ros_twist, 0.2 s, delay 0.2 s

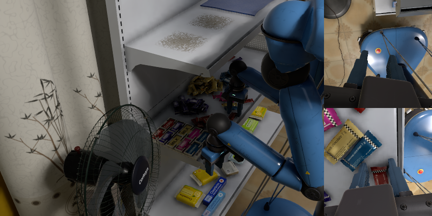R 387 -228 722, 0 0 -100, -100 -6 0, 37. L 268 195 784, 10 -14 -99, -26 -96 11, 36. Base. Camera -126 999 1669, 49 -65 -57, -82 -57 -5

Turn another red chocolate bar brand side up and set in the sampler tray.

right_twist: {linear: {x: 0.000, y: 0.000, z: -0.002}, angular: {x: 0.00, y: 0.00, z: 0.00}}
right_gripper: {position: 0.021}
left_twist: {linear: {x: 0.000, y: 0.000, z: 0.000}, angular: {x: 0.00, y: 0.00, z: 0.00}}
left_gripper: {position: 0.036}
cmd_vel: {linear: {x: 0.000, y: 0.000}, angular: {z: 0.00}}
